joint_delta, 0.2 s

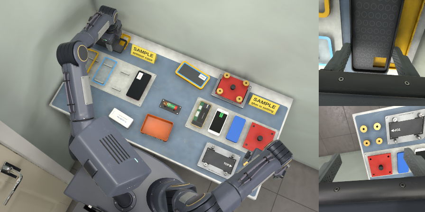R joints 50 -10 25 108 -15 72 -22, 301 -386 258, 0 0 -100, 0 100 0, 110. L joints 27 52 8 60 -29 63 -95, 571 440 36, 0 0 -100, 100 9 0, 73. Torso joints 498. Base. Camera -88 -221 1603, 29 19 -94, 50 -87 -2

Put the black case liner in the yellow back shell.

R500501500500500500500500 L497508501486498498495499 B500500500
